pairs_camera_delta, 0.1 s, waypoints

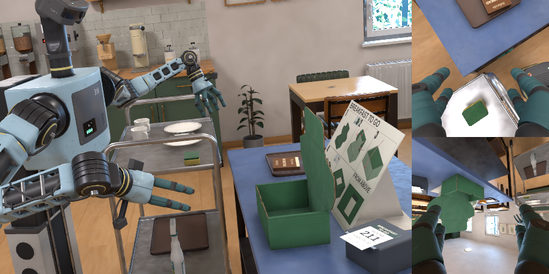R -95 127 1145, 54 26 80, -82 -7 57, 112, tips 19 -66 131, 19 66 131, -19 66 131, -19 -66 131. L 31 -112 2074, 47 88 2, -51 29 -81, 90, tips 19 53 131, 19 -53 131, -19 -53 131, -19 53 131. Base. Camera 1511, -10 -96 -27

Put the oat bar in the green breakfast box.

R: position x=+1 y=+1 z=+0 rotation rx=+0.0 ry=+0.2 rz=+0.3 thumb thumb_x=+0 thumb_y=+0 thumb_z=+0 index index_x=+0 index_y=+0 index_z=+0 middle middle_x=+0 middle_y=+0 middle_z=+0 ring ring_x=+0 ring_y=+0 ring_z=+0 | L: position x=+2 y=+1 z=-1 rotation rx=+0.3 ry=-0.3 rz=+0.4 grip=+1 thumb thumb_x=+0 thumb_y=+0 thumb_z=+0 index index_x=+0 index_y=+0 index_z=+0 middle middle_x=+0 middle_y=+0 middle_z=+0 ring ring_x=+0 ring_y=+0 ring_z=+0 | base forward=+6 left=+21 turn_left=-2.9
